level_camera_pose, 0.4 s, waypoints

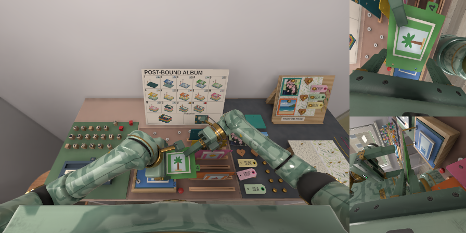R 49 523 203, -81 34 -47, 29 94 17, 9. L -28 519 170, 29 94 17, 3 17 -98, 94. Base. Head 0 54. Camera 1473, 0 81 58, 100 0 0
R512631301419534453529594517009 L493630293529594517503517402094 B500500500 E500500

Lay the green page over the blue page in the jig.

R512631301419534453529594517000 L495635293530594517503517402094 E501500
